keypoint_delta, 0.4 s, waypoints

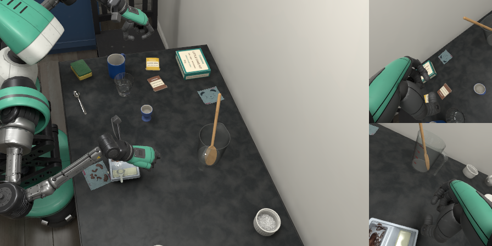R -26 1101 650, 4 98 21, 100 -6 8, 12, tips 17 28 106, 17 67 108, 6 43 74, -10 40 66, -21 39 60. L -80 842 1000, 0 100 0, -96 0 -29, 14, tips 17 -26 106, 17 -67 107, 6 -43 74, -10 -41 66, -22 -39 59. Camera 1214, 8 79 60, 99 -11 0

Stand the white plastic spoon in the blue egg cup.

R422532493491502418499506428t500500500i500499499m500500501r500500501l500500499 L500500500504499501495499498t500500500i500500500m500500500r500500500l500500500
